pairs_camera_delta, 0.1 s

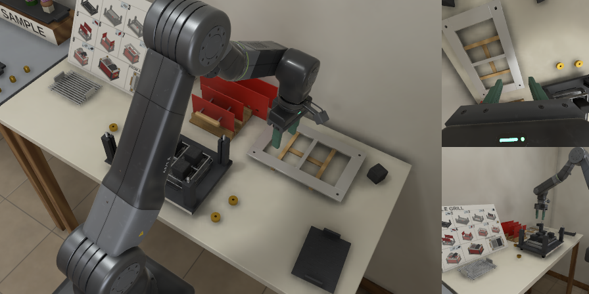R 165 -27 1099, -3 63 78, -70 55 -46, 56. Base. Camera 984, 2 -63 -78

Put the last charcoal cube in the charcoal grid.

position x=+50 y=+13 z=+8 rotation rx=-0.1 ry=+1.6 rz=+1.3 | base forward=+0 left=+0 turn_left=+0.0
